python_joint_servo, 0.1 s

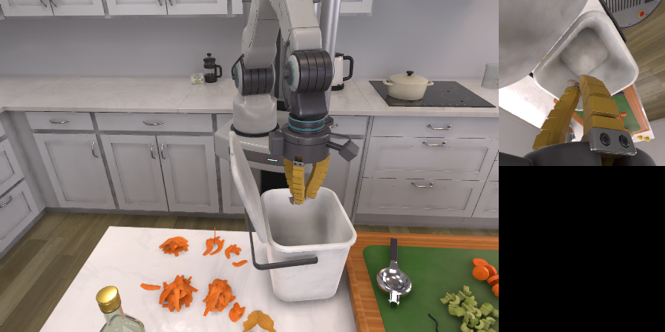R joints -35 31 102 44 124, 410 248 211, 3 2 -100, -100 -1 -3, 6. Torso joints 536. Camera 945 373 599, -79 -35 -51, -40 92 -2
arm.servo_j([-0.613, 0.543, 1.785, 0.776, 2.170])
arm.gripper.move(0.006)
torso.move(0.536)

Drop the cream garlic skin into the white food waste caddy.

arm.servo_j([-0.630, 0.630, 1.808, 0.676, 2.178])
arm.gripper.move(0.000)
